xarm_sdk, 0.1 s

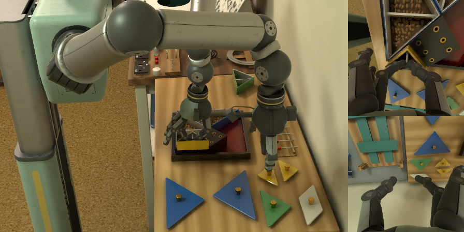R 513 -386 254, 0 0 -100, 0 100 0, 40, tips 0 -30 145, 23 100 131, 0 28 146, -23 100 131. L 355 -45 70, -12 2 -99, 99 -5 -12, 0, tips 0 10 144, 23 -78 145, 0 -6 146, -23 -79 145. Camera 306 -1386 1036, 0 84 -55, 100 -3 -4
right.set_servo_cartesian([512.9, -386.3, 254.1, 179.9, -0.1, 180.0])
right.set_gripper_position(269)
right.move_thumb(0.0, -29.9, 145.1)
right.move_index(23.0, 100.2, 131.3)
right.move_middle(0.0, 27.7, 146.5)
right.move_ring(-23.0, 100.2, 131.3)
left.set_servo_cartesian([354.6, -45.0, 70.1, -173.3, -0.7, 86.9])
left.set_gripper_position(0)
left.move_thumb(0.0, 10.0, 144.1)
left.move_index(23.0, -77.6, 145.3)
left.move_middle(0.0, -5.9, 146.2)
left.move_ring(-23.0, -78.5, 144.8)

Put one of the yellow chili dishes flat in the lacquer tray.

right.set_servo_cartesian([512.7, -386.4, 254.0, 179.9, 0.0, 180.0])
right.set_gripper_position(268)
right.move_thumb(0.0, -29.9, 145.2)
right.move_index(23.0, 104.1, 127.5)
right.move_middle(0.0, 27.6, 146.5)
right.move_ring(-23.0, 104.1, 127.5)
left.set_servo_cartesian([354.6, -44.9, 57.4, -173.3, -0.8, 86.9])
left.move_thumb(0.0, -3.0, 137.9)
left.move_index(23.0, -77.4, 145.4)
left.move_middle(0.0, 14.9, 134.8)
left.move_ring(-23.0, -78.4, 144.9)
